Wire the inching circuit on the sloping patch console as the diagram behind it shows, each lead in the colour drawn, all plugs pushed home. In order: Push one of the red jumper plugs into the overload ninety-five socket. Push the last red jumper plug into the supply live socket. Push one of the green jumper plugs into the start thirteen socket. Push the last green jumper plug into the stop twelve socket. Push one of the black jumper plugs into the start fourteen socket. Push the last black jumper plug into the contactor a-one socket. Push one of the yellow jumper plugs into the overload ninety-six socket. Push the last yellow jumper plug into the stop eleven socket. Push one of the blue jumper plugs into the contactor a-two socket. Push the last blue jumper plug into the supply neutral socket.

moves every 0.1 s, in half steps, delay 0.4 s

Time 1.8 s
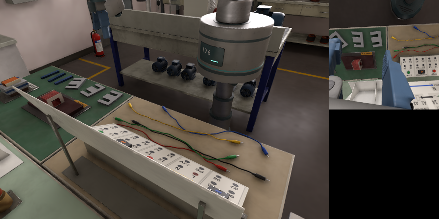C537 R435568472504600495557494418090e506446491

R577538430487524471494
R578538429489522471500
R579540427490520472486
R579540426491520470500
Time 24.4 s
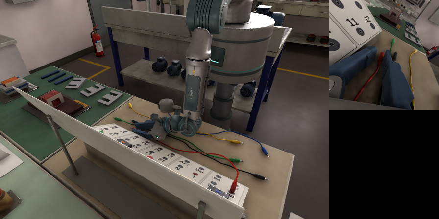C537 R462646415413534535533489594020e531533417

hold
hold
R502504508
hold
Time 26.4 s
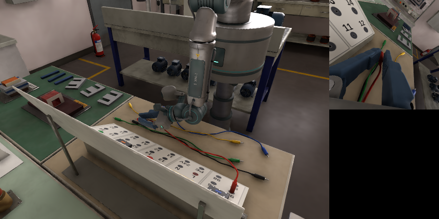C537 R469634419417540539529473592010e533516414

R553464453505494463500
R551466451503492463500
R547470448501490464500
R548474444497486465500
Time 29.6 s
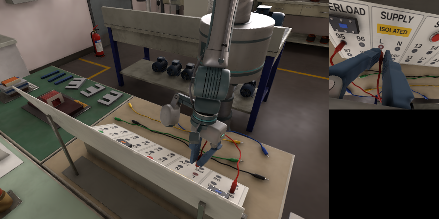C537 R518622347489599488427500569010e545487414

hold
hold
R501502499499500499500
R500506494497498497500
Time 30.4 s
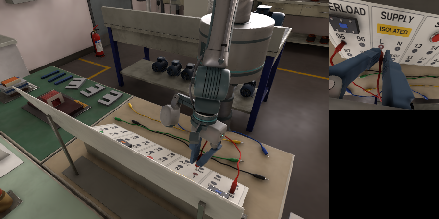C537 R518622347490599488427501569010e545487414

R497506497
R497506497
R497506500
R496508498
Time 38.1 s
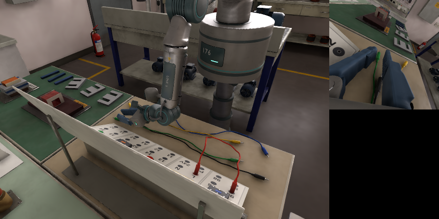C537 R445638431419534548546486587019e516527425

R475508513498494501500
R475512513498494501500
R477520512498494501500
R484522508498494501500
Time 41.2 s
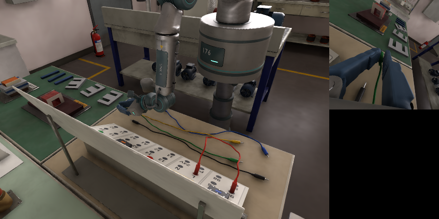C537 R442634443422542547544483588010e509515431

R527466522472522483500
R525466522471522484500
R525466522470522485500
R522468526470524487500
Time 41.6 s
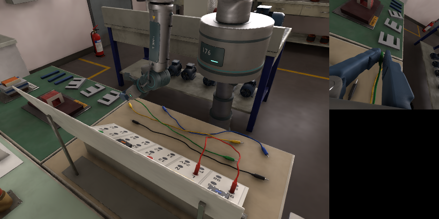C537 R447625451436560548555491583010e506495437

R517470528471524489500
R512472531471526490500
R512474533472526493500
R509476536473526493500
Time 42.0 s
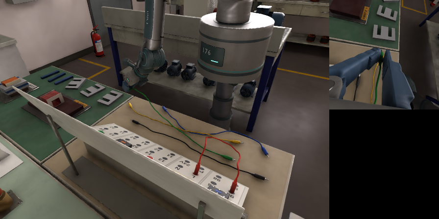C537 R452619455451576542567501575010e505479446

R505476535474526494500
R501476537473526495500
R500478535471526496500
R499480532469524497500
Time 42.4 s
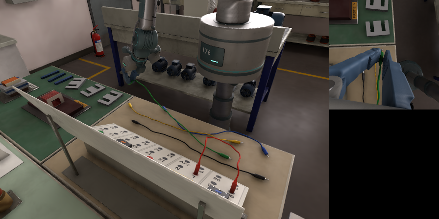C537 R455613461463587533579511560010e504467457

R498480527470524497500
R497478518468520498500
R499480504465516499500
R501482480464510500500
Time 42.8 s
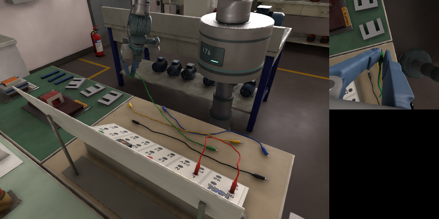C537 R455608468472594520590518541010e502459470

R504484452464506499500
R509488422464500498500
R512492401464494498500
R515496387464490498500
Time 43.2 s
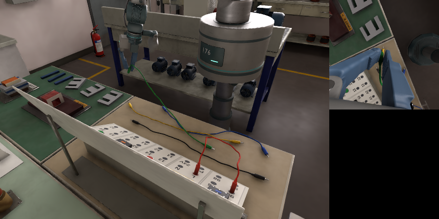C537 R453604471475597498595525520010e502452484

R515498383468490498500
R515502383470490496500
R515506383470490496500
R512512385470492497500
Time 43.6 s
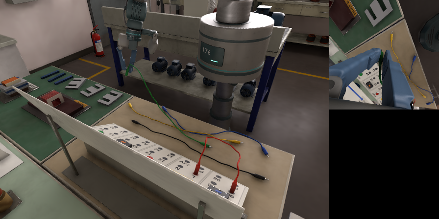C537 R454602457476594477595528514010e502453483

R510518386472494497500
R505528389472496495500
R501538394471498494500
R492556409473500494500
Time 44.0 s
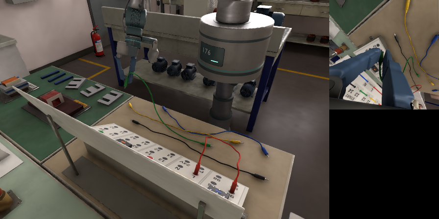C537 R456602433480587455595529514010e501458475

R485570423478500496500
R485566446484500499500
R488552467
R495532485496500501500
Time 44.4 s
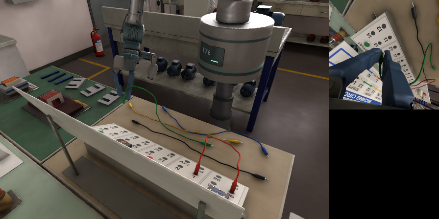C537 R456608409485577438595528511010e497470466

R497518493
R500508498
hold
hold
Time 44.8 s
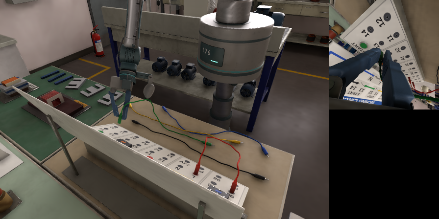C537 R453621397486570430596527508010e492487460

hold
hold
hold
hold
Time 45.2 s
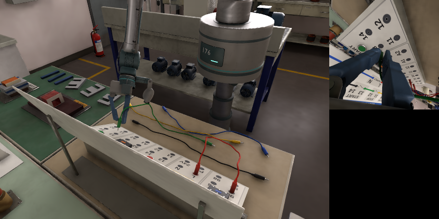C537 R452624396486569429596527508010e491491459

hold
hold
R504496499
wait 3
R496502499500500502500
R490508498498500502500
R491510496
R497508497
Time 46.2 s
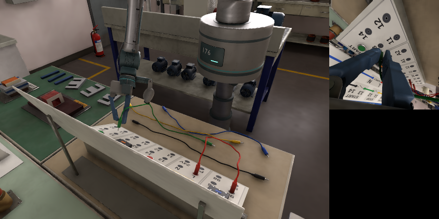C537 R452624396486569429596527508010e491490459

R499504496
R501504496
R501506496
R501508496
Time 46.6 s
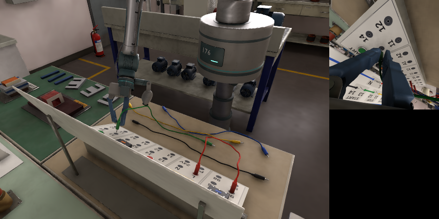C537 R450626395486568428596527508010e490493459

R499508496
R499508496
R499508496
R499510494
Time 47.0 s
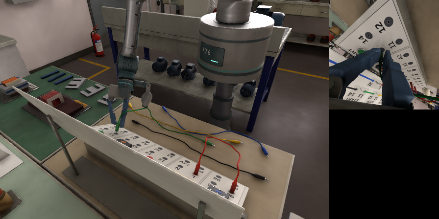C537 R450627394486568428596528508010e490495458

R498512491502500500500
R498514491
R498512491
hold
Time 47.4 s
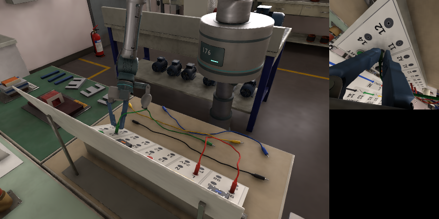C537 R450629394486568428596528508010e490497458

hold
R500512492504502499500
R499510494
R501508494
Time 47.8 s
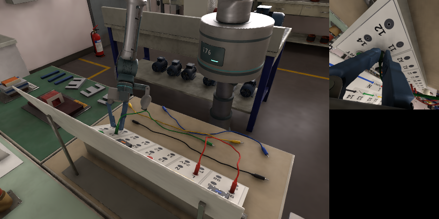C537 R449630393486568428596528508010e490498458

R503504497502500500500
R502500498
R504498501500500500500
R504496501
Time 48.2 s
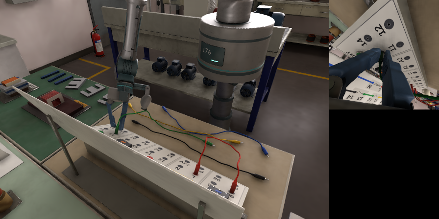C537 R449630393486568428596528508010e490498457

R504494501
hold
hold
hold
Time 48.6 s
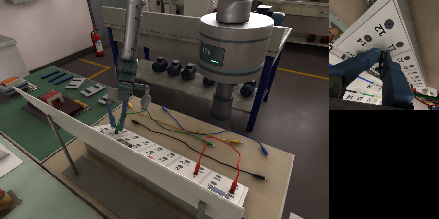C537 R449630393486568428596528508010e490498458

R504496501498500500515
R504498501
hold
hold
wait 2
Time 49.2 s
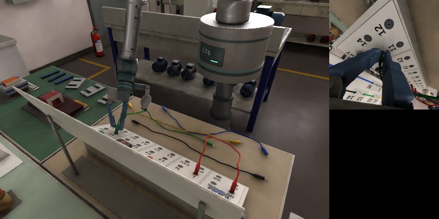C537 R449630393486568428596528508010e490497458

hold
R509482516504506499500
R517466534507514495500
R525460541512522490500
R528466539516528488500
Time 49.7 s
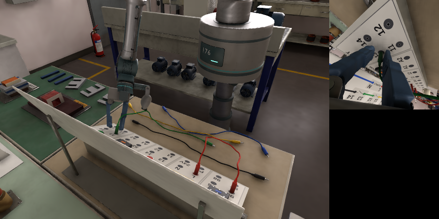C537 R449630393486568428596528508025e490498458

R531472529517532488500
R535478523518534489500
R537482519518534487500
R538484516519534488500
